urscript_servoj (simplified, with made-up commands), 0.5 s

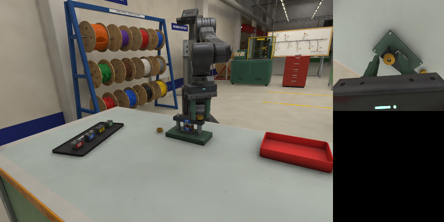R joints 7 33 68 0 80 163, 586 -129 1020, 0 0 -100, 17 -98 0, 44. Torso joints 391. Base. Camera 1241 -298 1257, -95 6 -30, 8 100 -5
servoj([0.1185, 0.5757, 1.1784, -0.0029, 1.3898, 2.8489])
rq_move(154)
set_torso([0.391])
set_base([0.000, 0.000, 0.0000])

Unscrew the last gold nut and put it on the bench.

servoj([0.1187, 0.5781, 1.1857, -0.0044, 1.3817, 2.8863])
rq_move(254)
